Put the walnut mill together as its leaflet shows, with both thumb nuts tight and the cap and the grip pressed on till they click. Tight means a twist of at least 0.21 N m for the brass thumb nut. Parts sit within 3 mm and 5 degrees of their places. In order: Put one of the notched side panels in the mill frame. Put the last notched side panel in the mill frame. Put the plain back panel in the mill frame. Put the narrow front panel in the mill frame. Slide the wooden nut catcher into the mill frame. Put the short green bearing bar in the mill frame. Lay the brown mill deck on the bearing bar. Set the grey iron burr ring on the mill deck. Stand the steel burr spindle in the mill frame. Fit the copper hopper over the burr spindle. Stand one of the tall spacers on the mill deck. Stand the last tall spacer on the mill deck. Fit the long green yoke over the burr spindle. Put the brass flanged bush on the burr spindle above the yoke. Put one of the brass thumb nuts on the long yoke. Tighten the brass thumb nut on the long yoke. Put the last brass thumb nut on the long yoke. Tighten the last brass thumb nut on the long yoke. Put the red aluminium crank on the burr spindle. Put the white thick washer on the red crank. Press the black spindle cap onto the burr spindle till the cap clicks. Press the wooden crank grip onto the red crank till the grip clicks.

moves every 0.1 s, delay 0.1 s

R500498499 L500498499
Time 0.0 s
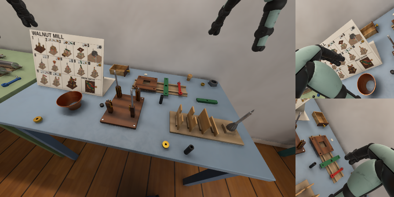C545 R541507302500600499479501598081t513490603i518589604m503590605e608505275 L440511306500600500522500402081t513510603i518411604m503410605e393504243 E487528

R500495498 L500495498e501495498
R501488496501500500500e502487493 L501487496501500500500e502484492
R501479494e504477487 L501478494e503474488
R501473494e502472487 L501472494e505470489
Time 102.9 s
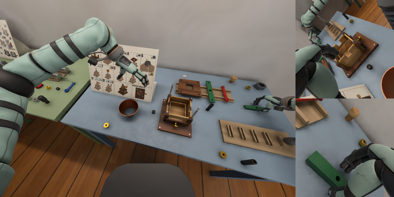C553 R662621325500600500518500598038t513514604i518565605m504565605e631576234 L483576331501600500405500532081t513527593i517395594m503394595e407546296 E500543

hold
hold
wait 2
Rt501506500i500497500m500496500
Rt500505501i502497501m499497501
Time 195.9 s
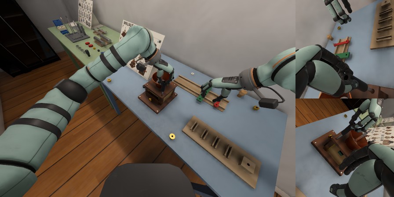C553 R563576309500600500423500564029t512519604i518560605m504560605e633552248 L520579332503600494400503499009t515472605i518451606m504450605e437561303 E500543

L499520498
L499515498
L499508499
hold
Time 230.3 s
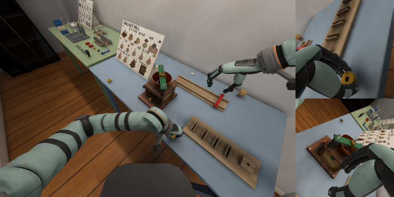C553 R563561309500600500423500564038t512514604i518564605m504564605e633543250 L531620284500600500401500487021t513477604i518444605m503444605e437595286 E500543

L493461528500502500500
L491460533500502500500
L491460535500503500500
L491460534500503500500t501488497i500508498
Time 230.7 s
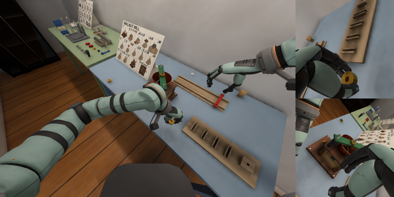C553 R563562310500600500423500564038t512514604i518564605m504564605e633543251 L528602298500600499400500491021t513478604i518444605m503444605e436584294 E500543

L491460534501503500500t501487497i500509498m501504499e499473512
L491460534501503500500e501474510
L491460535500502500500e502472510
L491460535500502500500m500505498e504472509
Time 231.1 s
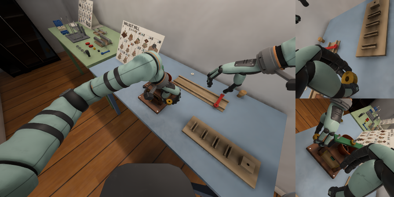C553 R563562309500600500423500564038t512514604i518564605m504564605e633543250 L525585314500600500400500496021t513477604i518444606m504444605e436571300 E500543

L491464535500503500500
L490471535501503500500
L492486527
L496506513
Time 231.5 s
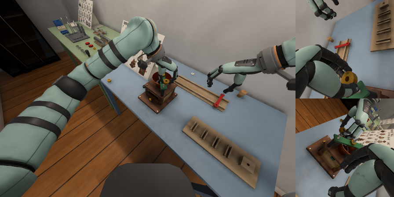C553 R563562309500600500423500564038t512514604i518564605m504564605e633543250 L521571329500600500400500500021t513477604i518444606m503444605e438558303 E500543

L498513502
L498507499t501489497i499508498m501503499
Lt501491498i499506498
hold
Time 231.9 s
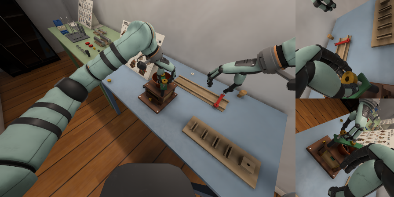C553 R563561309500600500423500564038t512514604i518564605m504564605e633543250 L520575331500600500400500500021t513477604i518444606m503444605e438560303 E500543

Lm500503499
L500500498499501500500
L500504498
L499505499499501499500
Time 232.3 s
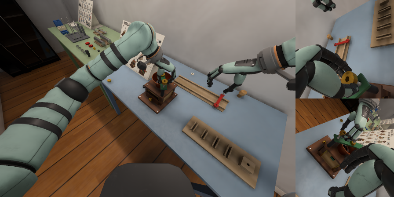C553 R563561309500600500423500564038t512514604i518564605m504564605e633543250 L520576331500600499400500500021t513478604i518444605m503444605e438560303 E500543

L498505499
L499503499
hold
hold
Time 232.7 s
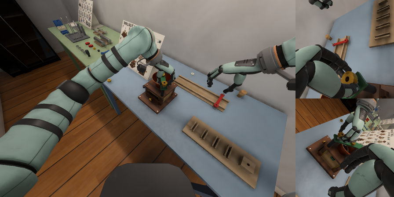C553 R563561309500600500423500564038t512514604i518564605m504564605e633543250 L521578331500600498400500501021t513478604i518444605m503444605e438562303 E500543

hold
L499501499501500501500
L498504498
L498503498501500500500
hold
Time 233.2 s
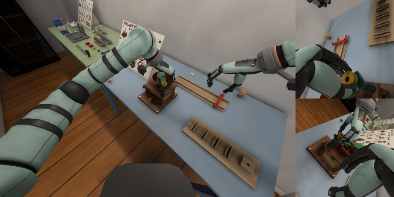C553 R563562309500600500423500564038t512514604i518564605m504564605e633543250 L520580331499600499400499501021t513478604i518444605m503444605e438563303 E500543

L499499499t501489497i500507498
Lt501487497i500508498m500504499
Lt501490498i500506499m500503499
Lt500497500i500502500m500501500
Lt500501500i499499500m500499500
Lt500502500i499499500m500498500
Lt500502500i500498500m500498500
Lt500502500i500497500m500497500
Lt500505500i500494500m500494500
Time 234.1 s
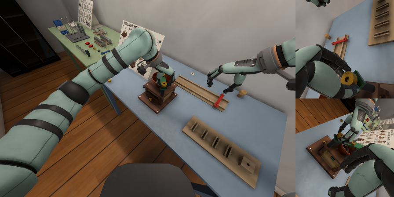C553 R563562309500600500423500564038t512514604i518564605m504564605e633543250 L520580331499600500400499501025t513480605i518442606m503442605e438563303 E500543

hold
hold
hold
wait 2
L500498500
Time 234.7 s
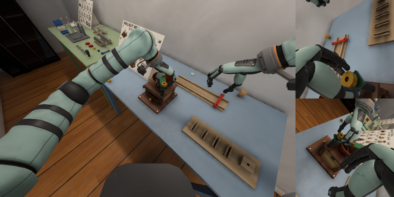C553 R563561309500600500423500564038t512514604i518564605m504564605e633543250 L520580331499600500400499501036t513485605i518437606m503436605e438563302 E500543

L506497506
L514497512
L518497509
L518498501
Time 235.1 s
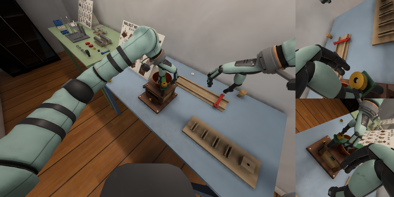C553 R563561309501600500423500564038t512514604i518564605m504564605e633543250 L525580335499600499400499501040t513489605i518437606m503436605e443562303 E500543

L515498491t500494500
L510498484t503493500
R499498497 L501498480t507492500
L493498479t511495500
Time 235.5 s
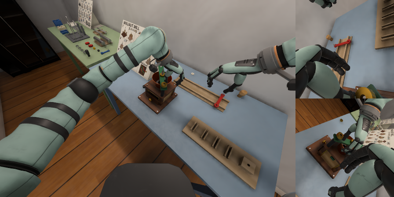C554 R563562309500600500423500564038t512514604i518564605m504564605e632542249 L530579332499600500400499502034t504483604i518437606m503436605e447560302 E500543

L484499486t512502501
L479500496t508506501
L482500507t504506500
L489500514t499505500
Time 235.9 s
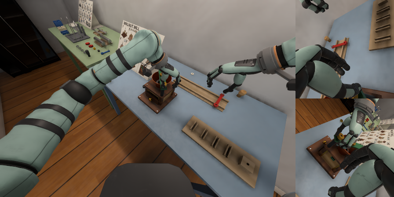C553 R563561309500600500423500564038t512514604i518564605m504564605e633543251 L524580329500600500400500501032t517481604i518437606m503436605e441563303 E500543

L499499515t496504500
L507498514t493502500
L513498508t492498500
L517499500t493495500
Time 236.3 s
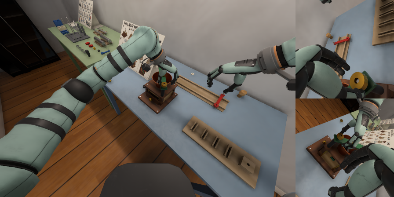C553 R563561309500600500423500564038t512514604i518564605m504564605e633543250 L525580335499600499400499501042t515491604i518437606m503436605e443561303 E500543

L515499491t496492500
L511498484t500491500
L502498481t505491500
L492498480t510494501e490509498
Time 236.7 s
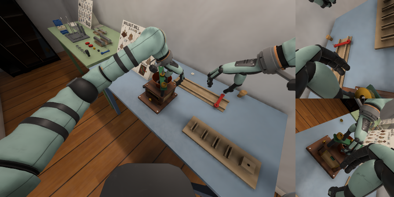C554 R563562309500600500423500564038t512514604i518564605m504564605e633542250 L530580333499600500400499501037t503487604i518437606m503436605e447560303 E500543

L484499487t511500501
L480500496t510506502
L482501506t506509502
L487500514t502512502
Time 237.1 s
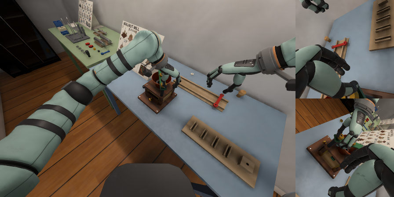C553 R563562309500600500423500564038t512514604i518564605m504564605e632543251 L524580329500600500400500501026t517475604i518437606m503436605e441563303 E500543

L496500517t497512501
L506500515t495510500
L513499509t493504499
L517498500t493499499
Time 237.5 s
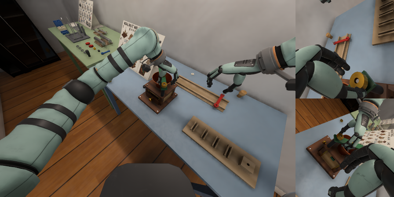C553 R563562310500600500423500564038t512514604i518564605m504564605e633543250 L524580335499600499400499501041t519491605i518437606m503436605e443562303 E500543

L515498491t494494500
L511498484t498489500
L503498480t504487500
L494498479t510486501
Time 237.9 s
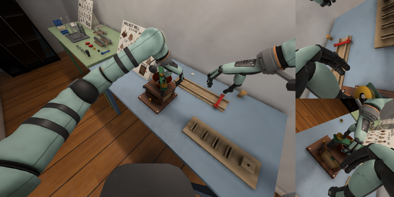C553 R563562309500600500423501564038t512514604i518564605m504564605e633543249 L530580332499600500400499502043t500492603i518437606m503436605e447561302 E500543

L486498484t516491502
L481498490t521499503
L480498501t520509504
L484499512t513515503
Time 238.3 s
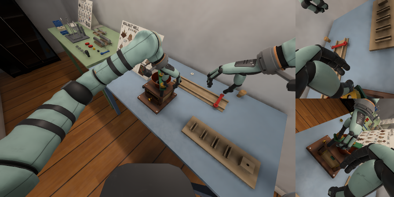C553 R563562309500600500423500564038t512514604i518564605m504564605e632542250 L525580328500600500400500502019t510469601i518437606m503436605e440563302 E500543

L494500518t505518503
L505501518t500517502
L514501511t493513501
L518500502t491504500
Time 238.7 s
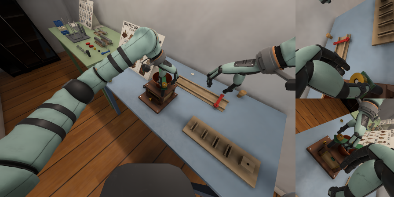C553 R563562310501600500423500564038t512514604i518564605m504564605e633543251 L525580335500600499400500501043t528492604i518437606m503436605e443562303 E500543

L516499492t488494501
L512499484t490486501
L506499481t491479500
L500499481t496473500
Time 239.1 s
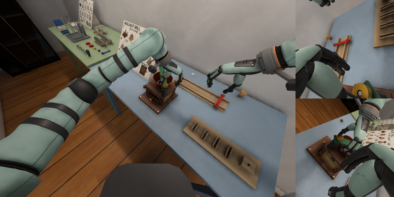C553 R563562309501600500423501564038t512514604i518564605m504564605e634543250 L529580332499600500400499501057t512506604i518437606m503436605e448561303 E500543

L494499486t500470499
L489499494t501470497
L491500498t500475496
Lt499482496
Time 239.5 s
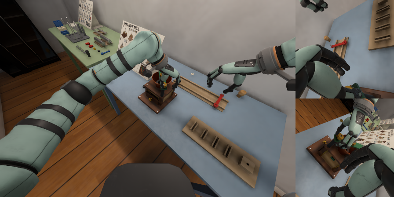C553 R563562309500600500423500564038t512514604i518564605m504564605e633543251 L525580329499600500400499501034t514483604i518437606m503436605e441563303 E500543

Lt498489497
Lt497494499
Lt496499500
L499498501t496502501
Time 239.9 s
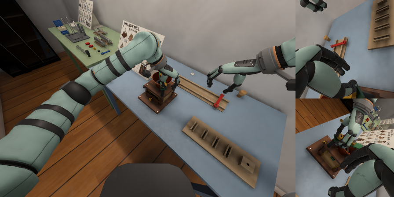C553 R563562309500600500423500564038t512514604i518564605m504564605e633543250 L524581328499600500400499501024t515473602i518437606m503436605e440563303 E500543

L495498507t495504501
L492498513t494507502
L497499517t491510502
L504499519t486512502
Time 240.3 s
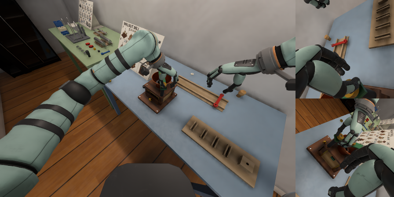C553 R563562310500600500423500564038t512514604i518564605m504564605e632543252 L523580332500600499400500501025t524474603i518437606m503436605e439563304 E500543

L510500515t483510501
L516501508t481501500
L518500495t485492498e514503499
L512498483t493492499
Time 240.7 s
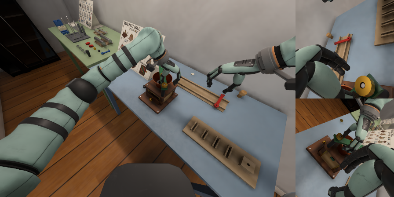C553 R563562310501600500423501564038t512514604i518564605m504564605e633543250 L529581335499600499400499501041t509491604i518437606m503436605e446561303 E500543

L501497478t499494500
L491497481t506496501
L483498489t512500502
L479500497t512507502
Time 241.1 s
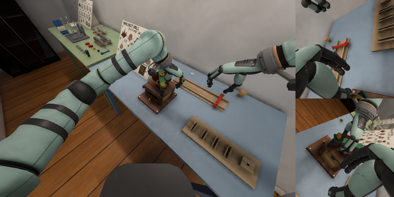C553 R563562309500600500423500564038t512514604i518564605m504564605e632542250 L529580329499600500400499501028t500477602i518437606m503436605e444563303 E500543

L481501507t509513503
L485500514t505519503
L494501519t499521503
L504501519t493518501
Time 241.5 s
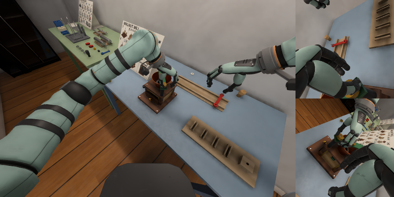C553 R563561310500600500423500564038t512514604i518564605m504564605e632543251 L523580332500600500400500501032t522481604i518437606m503436605e440564304 E500543

L513500512t493510500
L517499501t492502499
L514497490t494498500
L509497483t496491500
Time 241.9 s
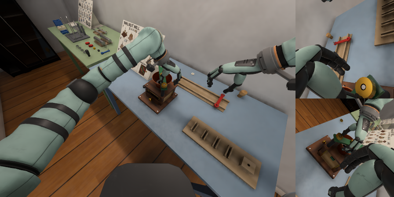C554 R563562309500600500423500564038t512514604i518564605m504564605e633543250 L528581335499600499400499501050t511499604i518437606m503436605e446561302 E500543

L502498480t503489501
L494498480t511486501
L487497484t518485502
L484497490t523486503
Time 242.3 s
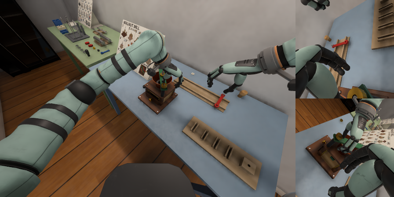C554 R563562309500600500423501564038t512514604i518564605m504564605e633542248 L528581329499600500400499502042t491491600i518437606m503436605e444562301 E500543

L485497497t527488503
L490497505t527485501
L499498513t521485498
L507499516
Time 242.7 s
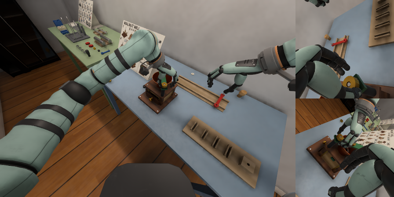C553 R563561309501600500423500564038t512514604i518564605m504564605e633542250 L523581332500600500400500502036t516485604i518437606m503436605e440563303 E500543

L514499510
L519499502t501487498
L518499492t497481498
L516499485t495474499
